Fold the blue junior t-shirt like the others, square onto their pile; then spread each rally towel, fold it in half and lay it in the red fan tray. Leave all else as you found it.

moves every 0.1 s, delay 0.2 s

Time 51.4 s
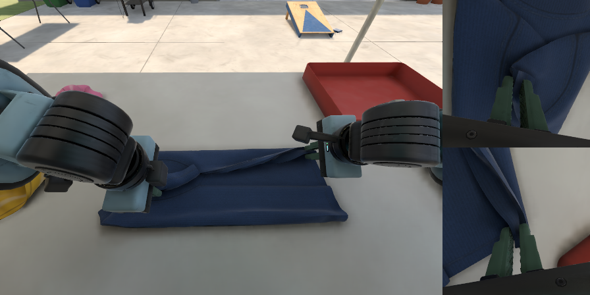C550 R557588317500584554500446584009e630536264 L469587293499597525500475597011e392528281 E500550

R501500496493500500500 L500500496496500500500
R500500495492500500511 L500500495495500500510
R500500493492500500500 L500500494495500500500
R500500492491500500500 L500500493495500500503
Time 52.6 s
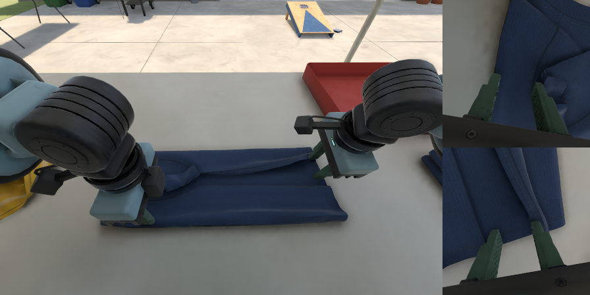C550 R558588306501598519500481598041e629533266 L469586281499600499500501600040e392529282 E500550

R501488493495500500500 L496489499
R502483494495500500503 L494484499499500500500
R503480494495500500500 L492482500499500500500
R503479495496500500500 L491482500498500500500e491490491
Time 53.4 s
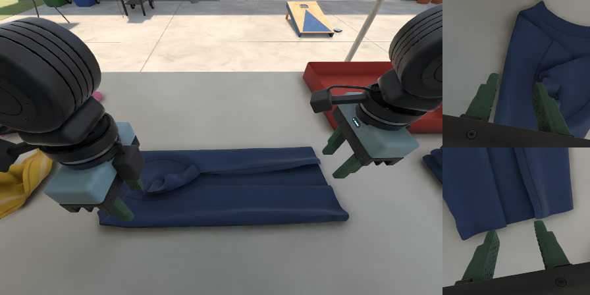C550 R559574300500600504500496600044e628527265 L464574280499600493500507600044e388524277 E500550

R503487500 L490488504
R503488500499500500500e501492497 L490488505502500500500
R504489500 L488488507
R503489500 L487489507502500500500
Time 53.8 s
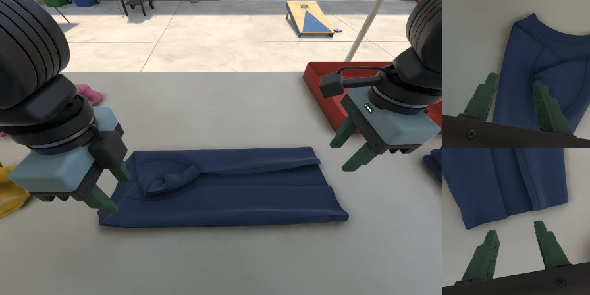C550 R560569300500600502500498600044e628525265 L459569282500600494500506600046e385522274 E500550

R503489500499500500500 L487490508
R504490500 L487490508501500500500
R504491500 L488491508501500500500
R503492500 L488492508
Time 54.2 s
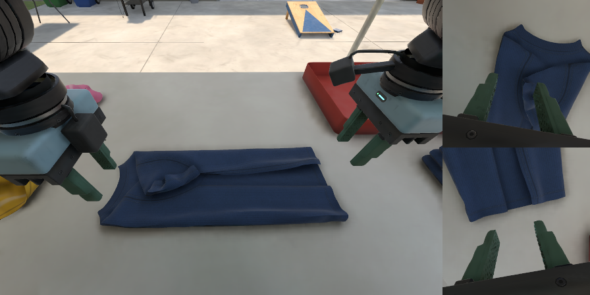C550 R562564300500600501500499600044e628523264 L454564285500600496500504600046e381522270 E500550

R503494500499500500500 L489494508501500500500
R503496500 L491495507
R502497500 L493496505501500501500
R502497500 L494497504
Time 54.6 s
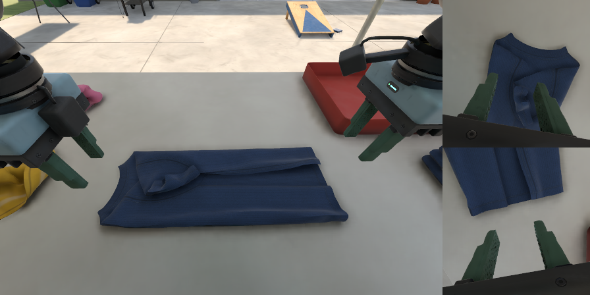C550 R563561300500600500500500600044e629522263 L449561289500600498500502600046e378522267 E500550

L496498503501500500500
R501499501 L497498502
hold
hold
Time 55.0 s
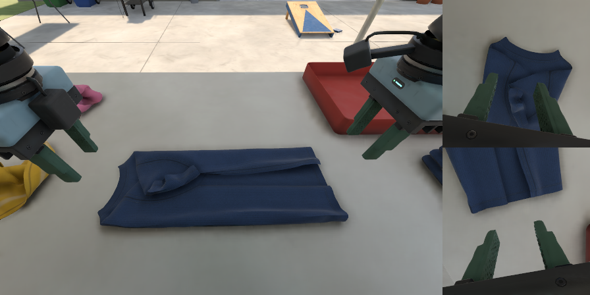C550 R564560300500600500499500600044e629522263 L447560290500600499500501600046e377522266 E500550

hold
L501501502500501500500
L502502504500503500500
L504503507500506500500
L506504510500509500500e506500507
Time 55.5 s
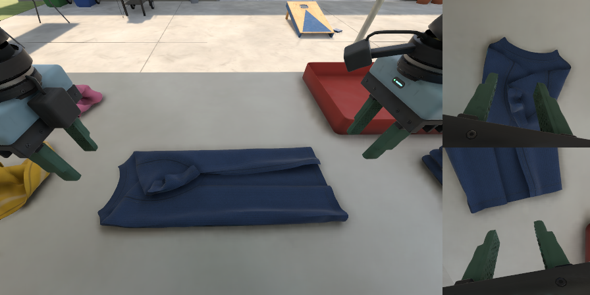C550 R564560301500600500500500600044e629522263 L447560291500600499501501600046e377522266 E500550

L508506513500512500500e507499508
L509507514500514500500
L510509515500516500500
L512510515500517500497
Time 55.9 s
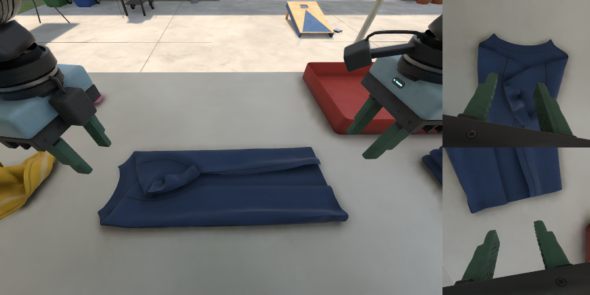C550 R564560301500600500499500600044e629522263 L449562295500600499513501599046e379522269 E500550

L512512514501516500500
L512512512501516499500
L512513511500516499500
L512514511500516500500
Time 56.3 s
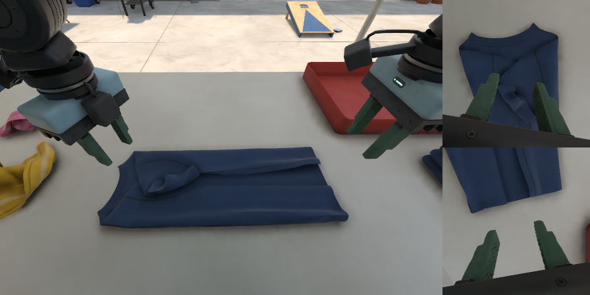C550 R564560300500600500500500600044e629522263 L454566301499600499537501593043e384525274 E500550

R500500500 L513515510500517500500
L513514508501517500500e510506509
L513515507501516500500e510503508
L513516506500516500500
